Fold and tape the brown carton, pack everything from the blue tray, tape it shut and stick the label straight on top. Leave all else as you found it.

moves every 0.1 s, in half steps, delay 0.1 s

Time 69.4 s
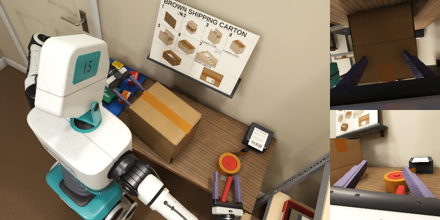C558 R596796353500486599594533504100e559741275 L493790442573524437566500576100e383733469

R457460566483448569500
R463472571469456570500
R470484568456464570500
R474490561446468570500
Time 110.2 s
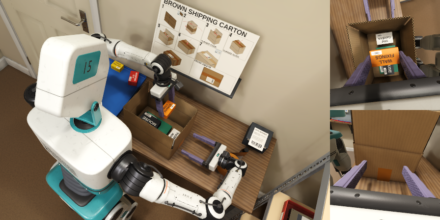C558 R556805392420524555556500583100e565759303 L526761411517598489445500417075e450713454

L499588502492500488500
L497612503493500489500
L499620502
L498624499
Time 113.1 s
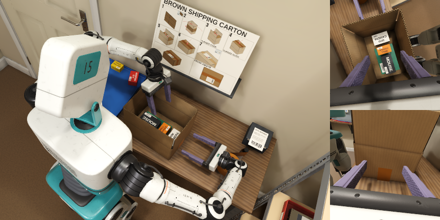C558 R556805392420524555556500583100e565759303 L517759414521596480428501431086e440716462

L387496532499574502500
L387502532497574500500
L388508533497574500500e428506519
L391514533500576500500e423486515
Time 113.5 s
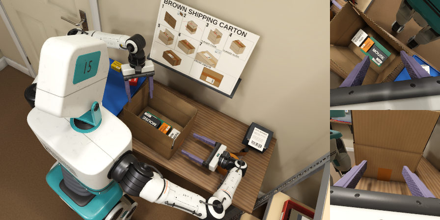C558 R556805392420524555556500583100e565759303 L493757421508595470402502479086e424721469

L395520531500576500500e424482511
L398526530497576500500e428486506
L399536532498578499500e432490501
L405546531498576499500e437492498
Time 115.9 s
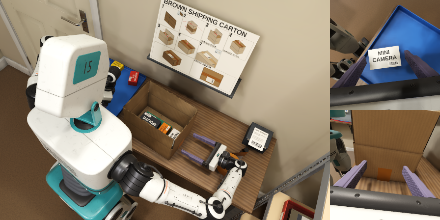C558 R556805392420524555556500583100e565759303 L438813442463593491476500597108e392736470

L500522500
hold
hold
L500500500500500500460
L500500500500500500460
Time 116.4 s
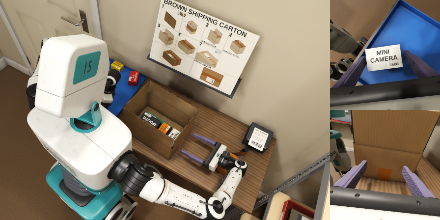C558 R556805392420524555556500583100e565759303 L438818442463593491476500597108e393739470

L500500500500500500460
L500500500500500500460
L500500500500500500490
L500500500500500500490
L501494498500500500490
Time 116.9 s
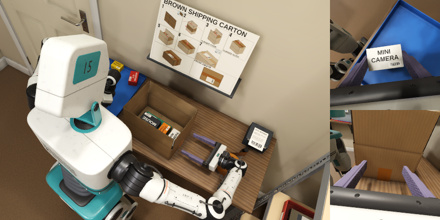C558 R556805392420524555556500583100e565759303 L438818442463593491476500597089e393739470

L501468498500500497500
L503434497498498496500
L508406494498492493500e485452503
L516390487496486492500
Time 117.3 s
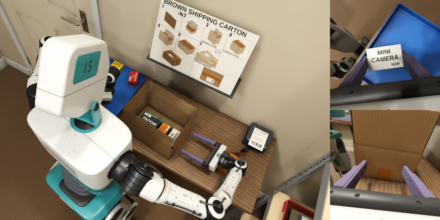C558 R556805392420524555556500583100e565759303 L438811442465593491475501597090e391736470

L526374480495476491500
L537364473493464489500
L552366470494452492500
L566376469495442496500e536446503
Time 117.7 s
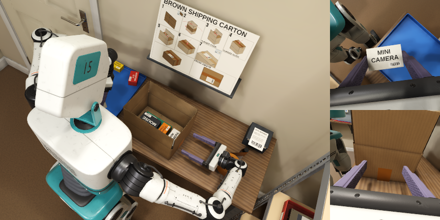C558 R556805392420524555556500583100e565759303 L444784437476595482458506591090e388724470

L582396466496434502500e554444503
L591416464496428505500e564452500
L601436461495426506500e567460497
L607450461495426506500e565460493
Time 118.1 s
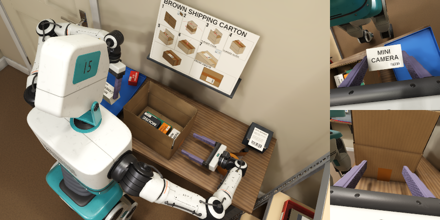C558 R556805392420524555556500583100e565758303 L461760430487595471420508560090e399713471

L612462460495424506500e563462489
L618472459496424505500e564466485
L621480459497426503500e568468480
L625484460497428500500e569468476
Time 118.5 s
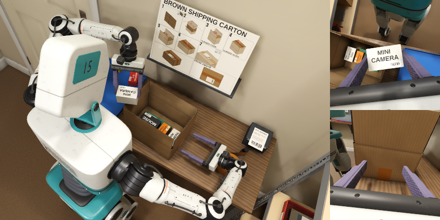C558 R556805392420524555556500583100e565759303 L485751421501593464400503507090e415704468

L628490460497428500500e572466468
L629496458497428500500e577466459
L631504459500430500500e580468452
L628512460500432500500e582472443
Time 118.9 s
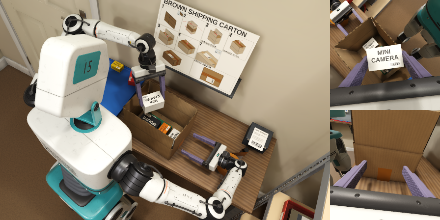C558 R556805392420524555556500583100e565759303 L513749411517593467411500454090e432696460

L616534465500438497500e575484445
L595550472500450497500e565498452
L555534486500472497500
L518512497
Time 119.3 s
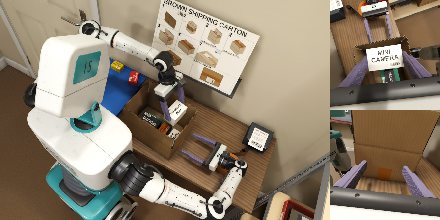C558 R556805392420524555556500583100e565758303 L537756403529593478441499419090e449693448

hold
L499500502501500498500
hold
hold
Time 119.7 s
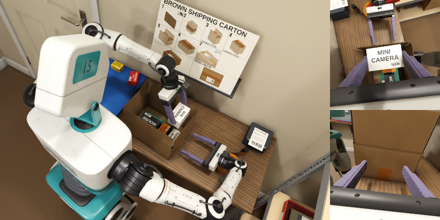C558 R556805392420524555556500583100e565758303 L540757402531593479444500417090e450693447

L499548502
L499598502
L500616500
L500612500
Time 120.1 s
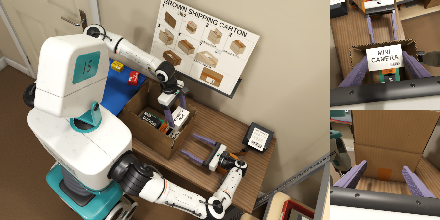C558 R556805392420524555556500583100e565758303 L540768402531593480444500417090e451697448

L498612499
L500608500
L500588500
L499566502e511526496
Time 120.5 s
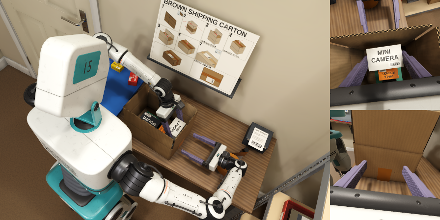C558 R556805392420524555556500583100e565758303 L540793402531593479444500417090e455709450

L499542502
L500522500
L500510500
hold
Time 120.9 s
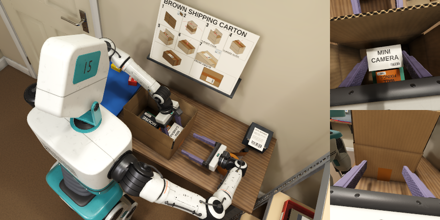C558 R556805392420524555556500583100e565758303 L540804402531593480444500417090e457714449

hold
hold
L500500500500500500510
hold
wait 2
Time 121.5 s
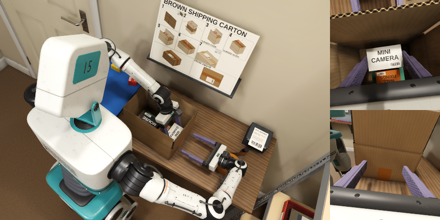C558 R556805392420524555556500583100e565758303 L540804402531593479444500417091e457714449

hold
hold
L500480500
L500444500
L500406500
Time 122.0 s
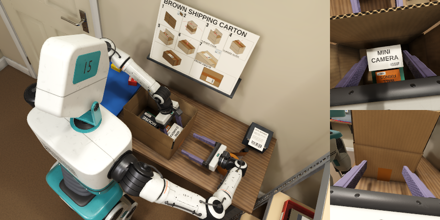C558 R556805392420524555556500583100e565758303 L540803402531593479444500417100e456713449

L500378500
L500364500
L500360500
L479382519499496502500
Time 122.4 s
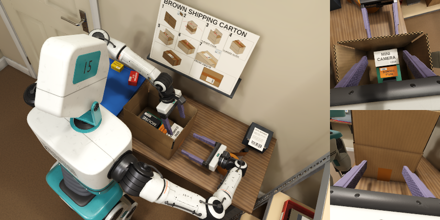C558 R556805392420524555556500583100e565759303 L540777402532593480444501417100e452701449

L439420556497490500500
L409456586496486499500e392474557
L399480599496484502500
L398494603497484503500
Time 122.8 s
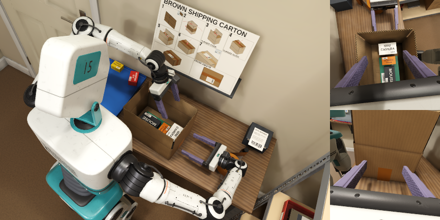C558 R556805392420524555556500583100e565759303 L528758413533592480450500413100e437692456

L400502604497484503500
L402508608500482503500
L405512614500482503500e388520517
L411516616500482503500e397524509
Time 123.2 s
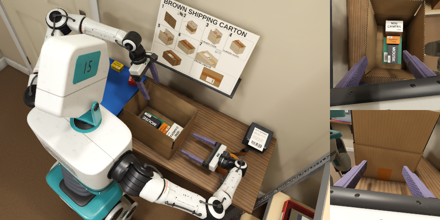C558 R556805392420524555556500583100e565759303 L507757436535592484462498408100e410695466

L419524619500482503500e408532505
L429536623502482501500e426536502
L439548626502482501500e443536500
L456564621502482501500
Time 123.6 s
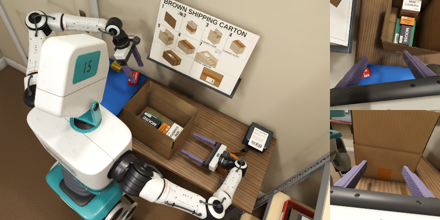C558 R556805392420524555556500583100e565758303 L489762463537592488475498403100e389702467

L472580614503484500500
L485598604504490501500
L497610590504492501500
L503612572
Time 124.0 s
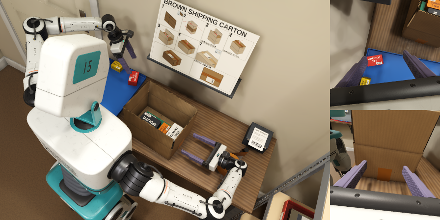C558 R556805392420524555556500583100e565758303 L482779488538592493485499401100e386711469

L504604555
L505576535503500503500e531526507
L504536514
hold
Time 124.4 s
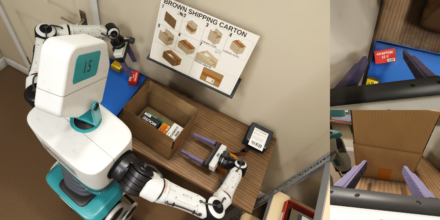C558 R556805392420524555556500583100e565758303 L483800501537593494487499401100e392720471

hold
hold
L502522501
L500544500
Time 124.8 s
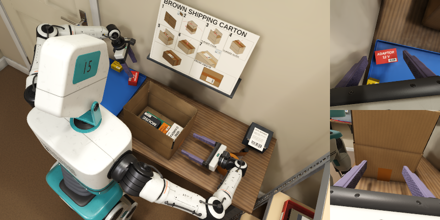C558 R556805392420524555556500583100e565758303 L483801501537593495487500401100e393720471

L500554500
L502552501
L500542500
L500532500
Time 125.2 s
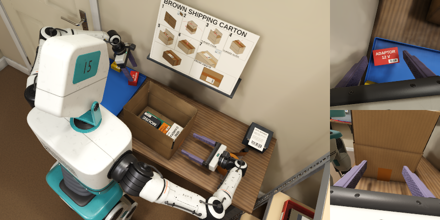C558 R556805392420524555556500583100e565758303 L483812501537593495487500401100e395725471

L500528500
L500524500
L500514500
hold
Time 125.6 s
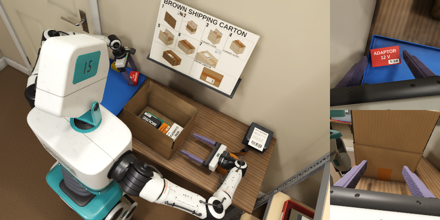C558 R556805392420524555556500583100e565758303 L483818501537593495487500401100e396728471

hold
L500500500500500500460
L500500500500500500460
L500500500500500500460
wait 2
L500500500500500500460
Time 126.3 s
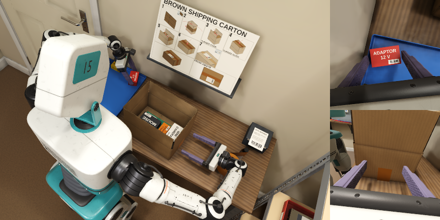C558 R556805392420524555556500583100e565758303 L483819501537593495487500401081e396728471

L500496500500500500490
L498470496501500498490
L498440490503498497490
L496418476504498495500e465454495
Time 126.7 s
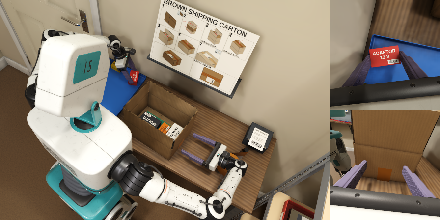C558 R556805392420524555556500583100e565758303 L483817501537593496487501401079e395727471

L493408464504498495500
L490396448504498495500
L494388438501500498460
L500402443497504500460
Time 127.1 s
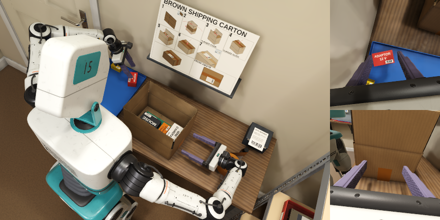C558 R556805392420524555556500583100e565759303 L482796493541591500489505401069e385717469

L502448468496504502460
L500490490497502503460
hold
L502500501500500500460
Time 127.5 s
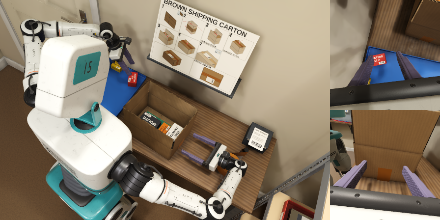C558 R556805392420524555556500583100e565759303 L481783485540592499487504401053e382712468

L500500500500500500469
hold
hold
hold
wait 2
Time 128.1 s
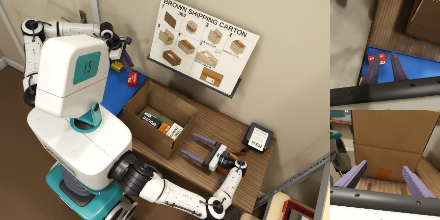C558 R556805392420524555556500583100e565759303 L481783485540592499487504401029e382712468

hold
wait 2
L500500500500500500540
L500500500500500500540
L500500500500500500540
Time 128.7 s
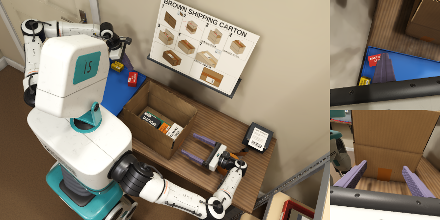C558 R556805392420524555556500583100e565759303 L481783485540592499487504401000e382712468

L500500500500500500540
L500500500500500500540
L500500500500500500540
L500500500500500500535
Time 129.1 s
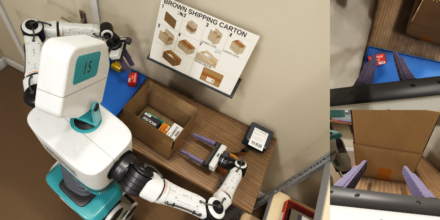C558 R556805392420524555556500583100e565759303 L481783485540592499487504401055e382712468

hold
hold
hold
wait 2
L498484506503520505475
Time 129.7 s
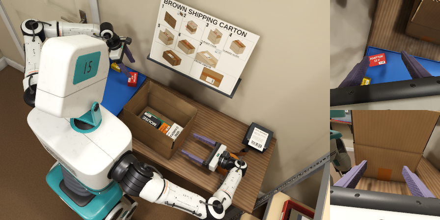C558 R556805392420524555556500583100e565759303 L481783485540592499487504401090e382712468

L496470512507540511500
L499486517510556513500
L501512521511566514500
L501528524513570516500
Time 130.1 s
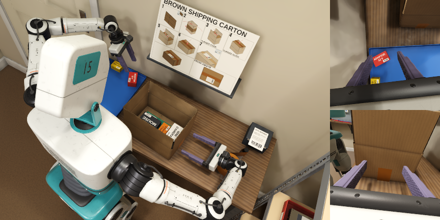C558 R556805392420524555556500583100e565759303 L481780488531595492455508411064e387711469

L503536525515572517500
L503544525515572517500e567510506
L504548524516572515500e563508502
L502552523517572514500
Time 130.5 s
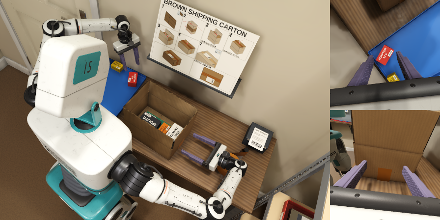C558 R556805392420524555556500583100e565759303 L481789494514599490414506449065e402714471

L501554521517570514500
L500554518515562510500
L500550513512552507500
L499530507509530505500
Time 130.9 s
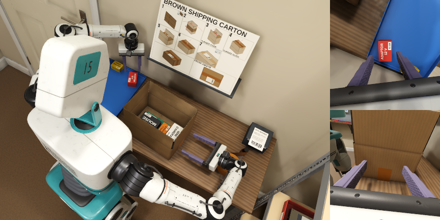C558 R556805392420524555556500583100e565759303 L482801498501600497400501497065e412718471

hold
hold
hold
hold
L502522501
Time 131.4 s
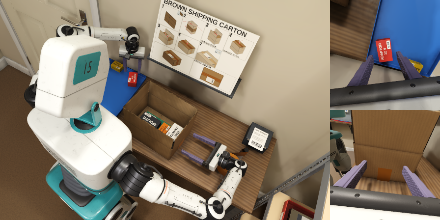C558 R556805392420524555556500583100e565759303 L482803498500600500400500506065e414719471

L503546500
L501556498
L500552500
L500546500
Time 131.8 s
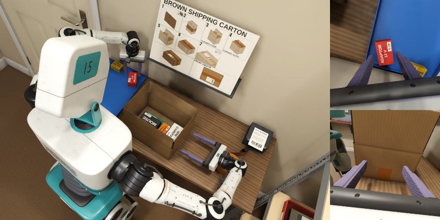C558 R556805392420524555556500583100e565759303 L482811498500600500400500505065e415723471

L501542498
L500538500
L500536500
L500522500
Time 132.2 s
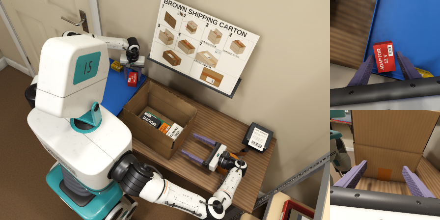C558 R556805392420524555556500583100e565759303 L482821498500600500400500505065e417728470

hold
hold
hold
L502500501500500500460
L500500500500500500460
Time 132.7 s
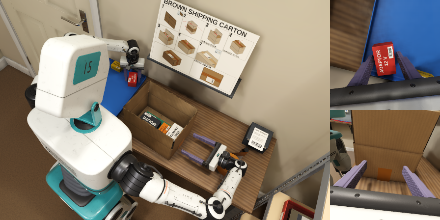C558 R556805392420524555556500583100e565759303 L482823498500600500400500505065e417730470

L500500500500500500460
L500500500
hold
L500500500500500500460
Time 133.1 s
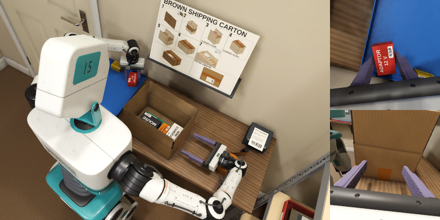C558 R556805392420524555556500583100e565759303 L482823498500600500400500505050e417730470

L500500500500500500490
L500500500500500500490
L500484500498500499490
L500454497e487468503
L497422495
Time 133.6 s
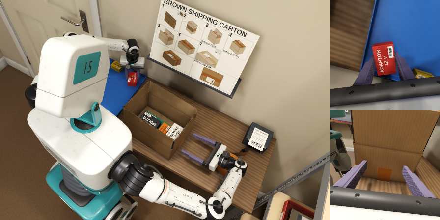C558 R556805392420524555556500583100e565759303 L482821498500600500400500505049e417729470

L493404489498496499500
L494388479498494496500
L492374465497490495500
L495368449498486493500
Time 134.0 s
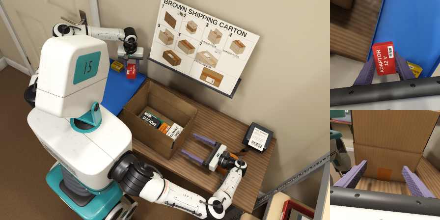C558 R556805392420524555556500583100e565759303 L481798495503600500400503502049e410718471

L499370435498482493500
L509378422498476496500e480438486
L519388413498468499500e501436483
L534406401497460500500e524440481
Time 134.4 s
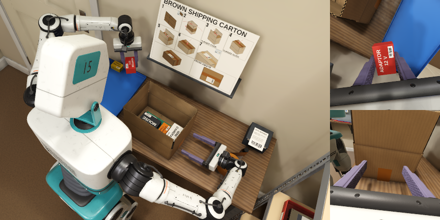C558 R556805392420524555556500583100e565759303 L481771480508600500401508486049e402705469

L547428391497452503500
L556448386498448506500
L562466383498446506500
L562482380498446506500e587456460
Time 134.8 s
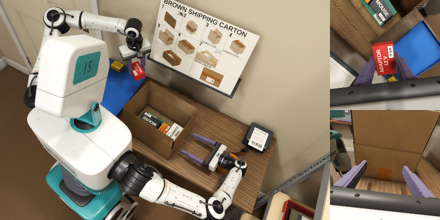C558 R556805392420524555556500583100e565759303 L492756456504600502413505451049e412693464

L561492377496446505500e588460453
L556514386496452502500
L547544404497460500500
L532548436497472500500
